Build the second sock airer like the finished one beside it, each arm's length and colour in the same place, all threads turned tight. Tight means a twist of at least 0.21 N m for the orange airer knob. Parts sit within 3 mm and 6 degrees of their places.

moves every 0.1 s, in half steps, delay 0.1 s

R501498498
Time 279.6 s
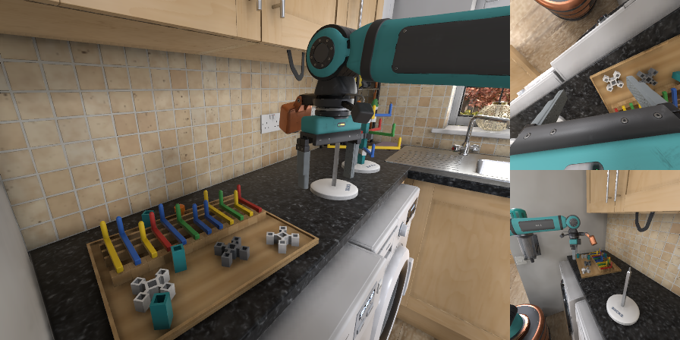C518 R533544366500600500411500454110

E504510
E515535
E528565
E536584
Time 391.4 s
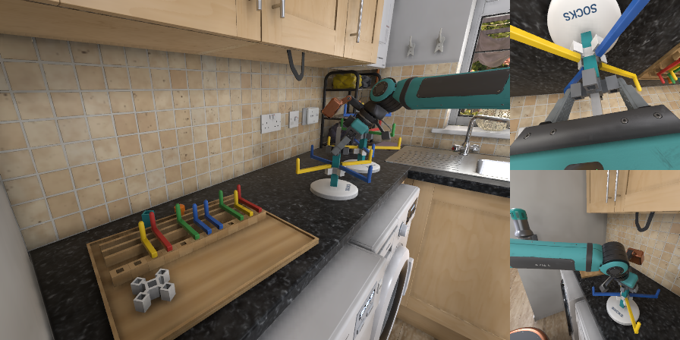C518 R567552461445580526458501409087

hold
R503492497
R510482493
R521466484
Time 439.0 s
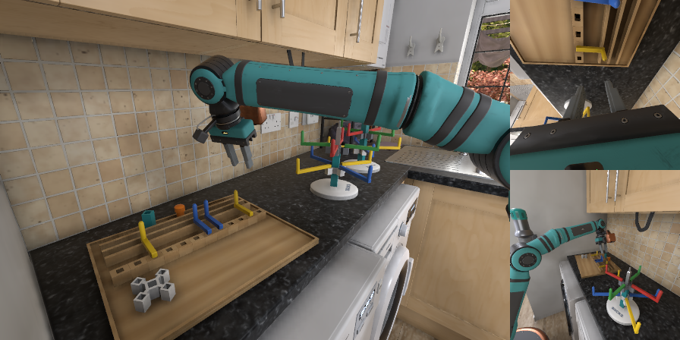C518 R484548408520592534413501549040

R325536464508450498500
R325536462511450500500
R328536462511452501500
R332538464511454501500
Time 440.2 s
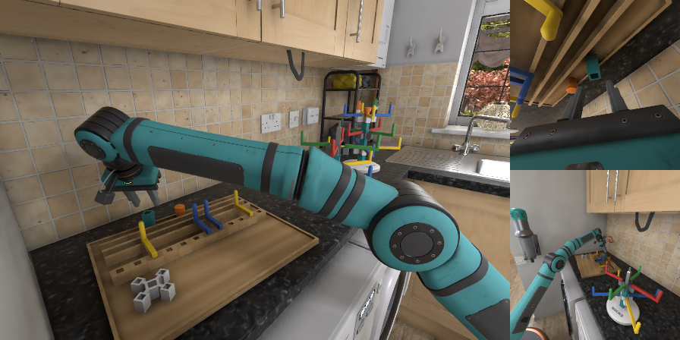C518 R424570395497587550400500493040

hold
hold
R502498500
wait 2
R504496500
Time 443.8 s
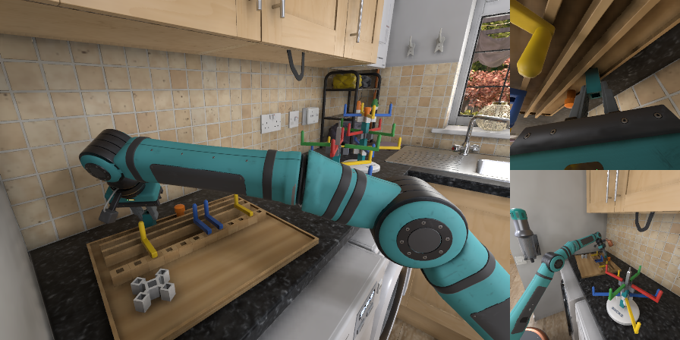C518 R424579396497586550400500494023

R512444503500498500500
R527424510500496500500
R557410523502488500500
R590404536504482502500
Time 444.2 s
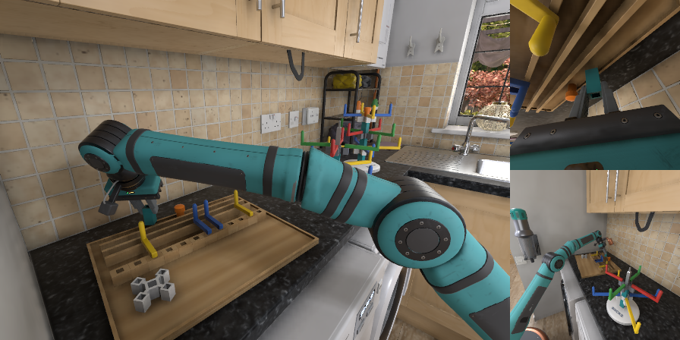C518 R425574396497586550400501493023

R621408547506476502500
R641414555508474503500
R650422557508472503500
R655428556506472501500
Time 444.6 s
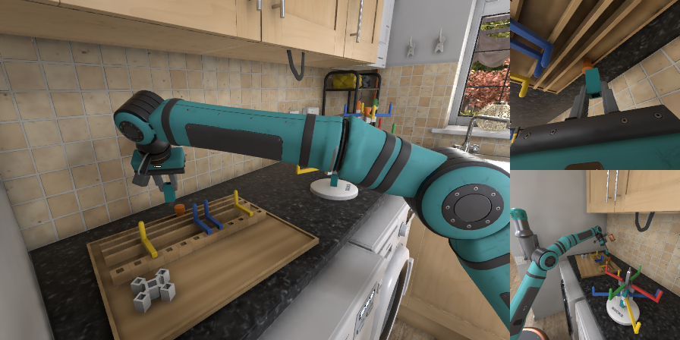C518 R440560403491585552402500483023

R658432554506470501500
R659434555504470501500
R659436554506470502500
R659436555504472501500
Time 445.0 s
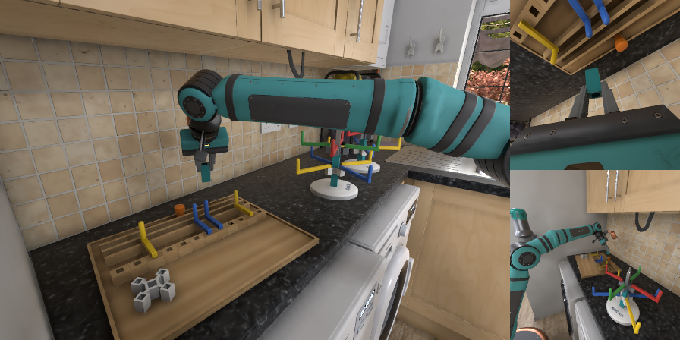C518 R464549412482583552406500467023

R659438554506472502500
R659438555504472502500
R660438555505470503500
R660438556504470502500
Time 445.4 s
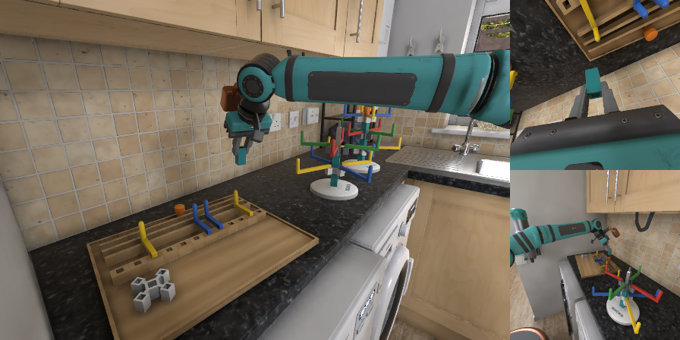C518 R488540421473582551412500453023

R659438556503470502500
R657438559503470502500
R655436561502470501500
R652436564500470500500
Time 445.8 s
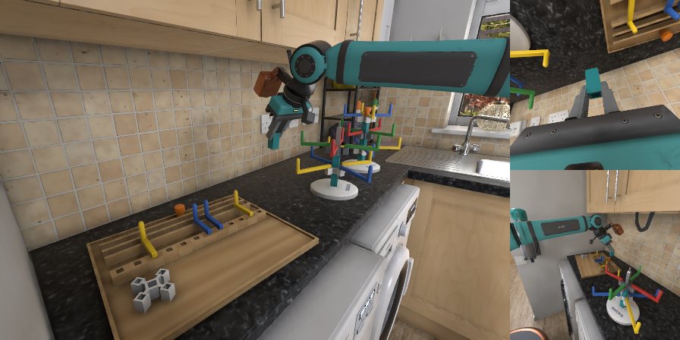C518 R512531430464581547421500439023

R651432569498468499500
R647432574498466496500
R643428577497464494500
R638428579496464493500
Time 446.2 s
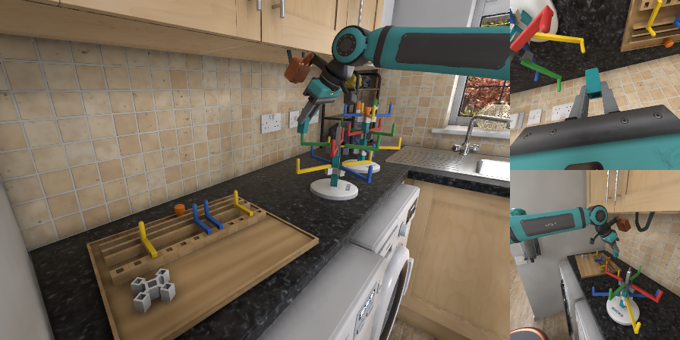C518 R535521440457581539432500426023

R629432580495466491500
R619440575496468491500
R601456567496470491500
R586474555495476492500
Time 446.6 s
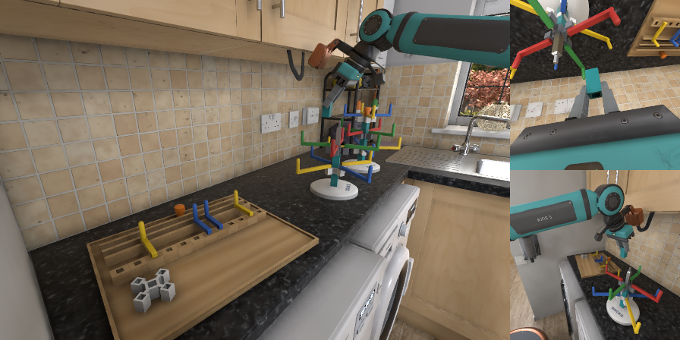C518 R556511453454584529447500415023

R561504539496482493500
R537528524
R519536511499494498500
R508534503
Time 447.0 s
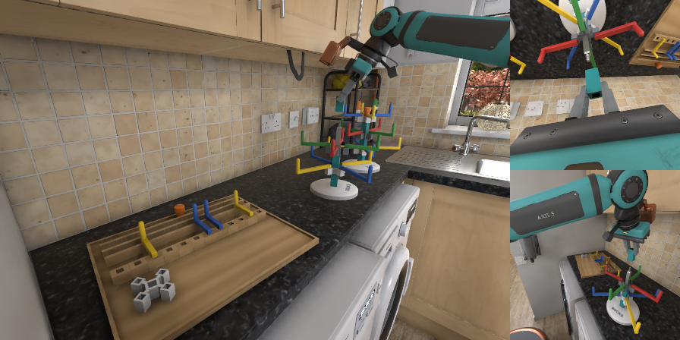C518 R567510460454586522457500410023

R504520500
hold
hold
hold
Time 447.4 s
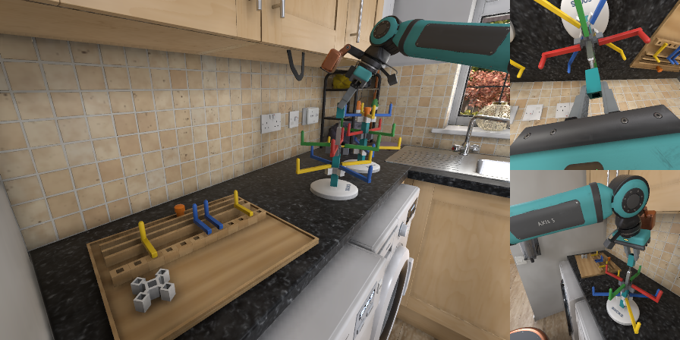C518 R568514461454586521459500409023

hold
R501498497
hold
R498500496
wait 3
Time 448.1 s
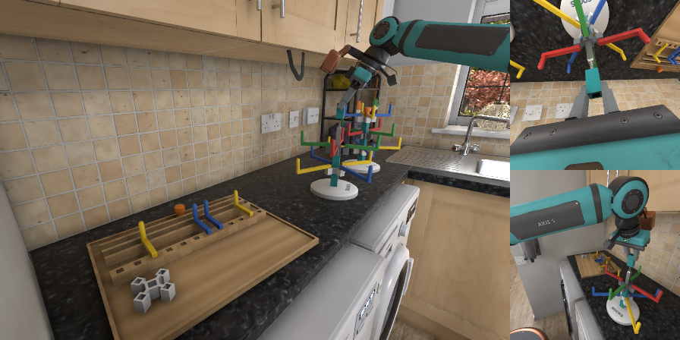C518 R568515461454586521458500409023

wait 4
R502510499
R504524498
R504540498
R503552497
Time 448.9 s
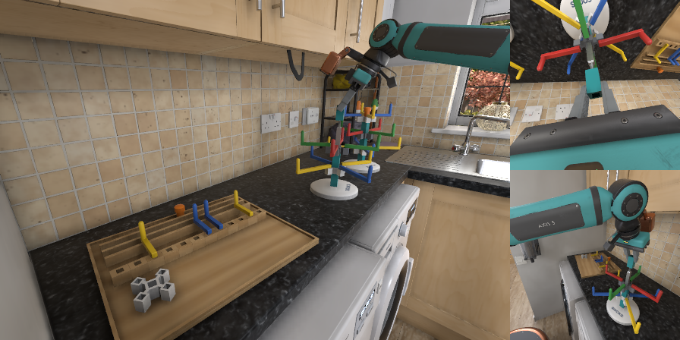C518 R568517461454586521458500409023

R501566497
R501580497
R501586497
R501584497
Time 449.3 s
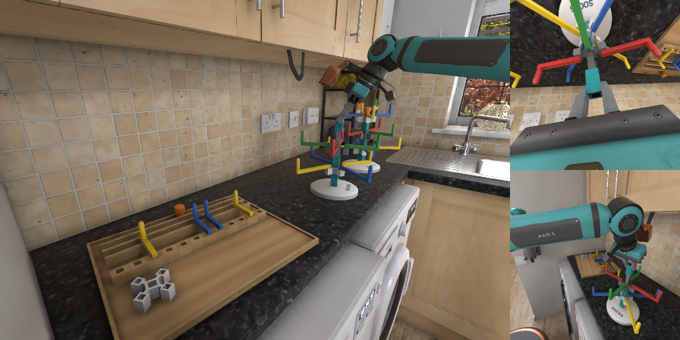C518 R568528461454586521459500409023

R501568497
R501548497
R501526497
hold
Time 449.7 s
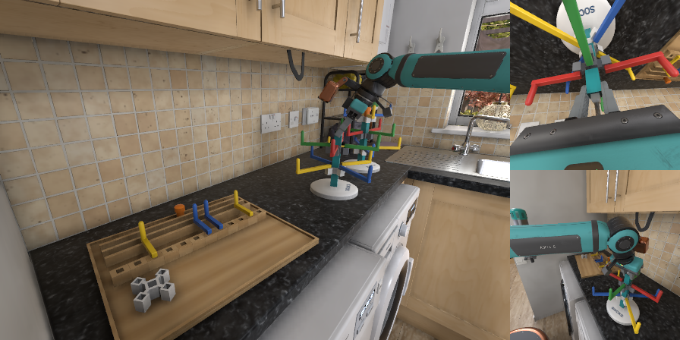C518 R568538461454586521458500409023

hold
hold
hold
R501498497502500499516
hold
